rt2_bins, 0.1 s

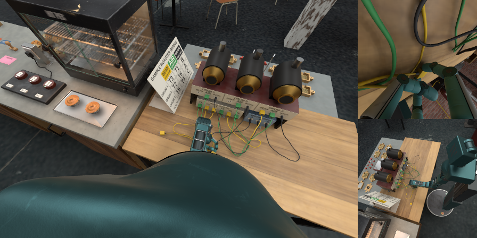R 400 -70 7, -27 -60 -75, -30 -69 66, 31, tips 0 30 106, 18 10 151, -18 10 150. Base. Head 19 60. Camera 93 22 852, 47 16 -87, 33 -94 0

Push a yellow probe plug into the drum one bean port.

0 127 127 131 128 128 128 228 128 128 128 128 128 128 128 128 128 128 128 128 128 128
